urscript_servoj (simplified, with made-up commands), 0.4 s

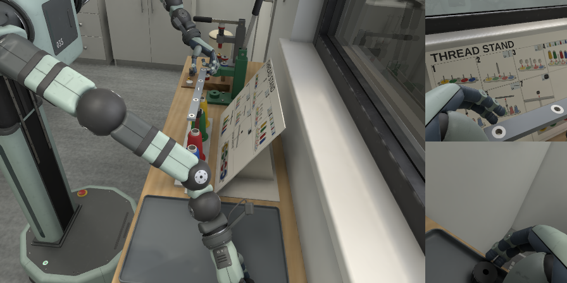R joints 77 24 40 35 37 16 37, 658 -463 778, 51 -1 -86, 8 -99 6, 31, tips 13 18 104, 20 61 105, 5 62 105, -8 34 55. L joints 129 51 24 119 -5 7 -20, 501 133 991, -2 -71 -71, -100 3 0, 40, tips 13 -13 105, 20 -66 105, 5 -66 105, -8 -34 56. Torso joints 756. Base. Camera 559 -787 1430, -1 78 -62, 100 6 7
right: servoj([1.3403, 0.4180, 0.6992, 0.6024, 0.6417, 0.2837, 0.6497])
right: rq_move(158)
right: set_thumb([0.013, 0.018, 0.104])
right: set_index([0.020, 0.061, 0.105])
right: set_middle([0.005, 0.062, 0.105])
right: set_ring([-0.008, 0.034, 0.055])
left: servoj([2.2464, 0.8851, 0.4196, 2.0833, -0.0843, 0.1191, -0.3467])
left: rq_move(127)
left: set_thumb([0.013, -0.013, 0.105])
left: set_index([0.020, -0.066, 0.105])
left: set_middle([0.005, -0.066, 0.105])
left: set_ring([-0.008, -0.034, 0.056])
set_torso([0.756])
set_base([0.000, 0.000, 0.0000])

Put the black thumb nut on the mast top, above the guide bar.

right: servoj([1.3260, 0.4075, 0.7008, 0.5753, 0.6370, 0.2705, 0.6451])
right: rq_move(219)
right: set_thumb([0.014, 0.027, 0.103])
right: set_index([0.019, 0.056, 0.104])
right: set_middle([0.005, 0.056, 0.104])
right: set_ring([-0.008, 0.034, 0.053])
left: servoj([2.2494, 0.8856, 0.4188, 2.0986, -0.0772, 0.1446, -0.3327])
left: rq_move(177)
left: set_thumb([0.013, -0.021, 0.105])
left: set_index([0.020, -0.057, 0.105])
left: set_middle([0.005, -0.057, 0.105])
